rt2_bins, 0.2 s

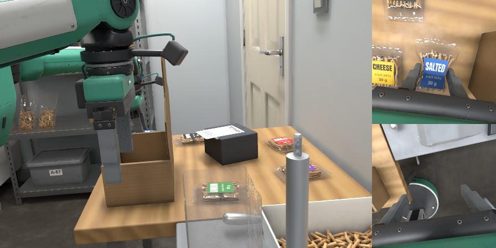R 501 -333 971, -1 1 -100, -1 -100 -1, 104. L 469 220 840, 16 -1 -99, -4 -100 1, 50. Base. Camera 596 -817 1146, 0 96 -26, 100 -2 -7

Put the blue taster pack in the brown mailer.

0 160 141 141 127 130 127 14 127 109 155 130 130 130 139 128 128 128
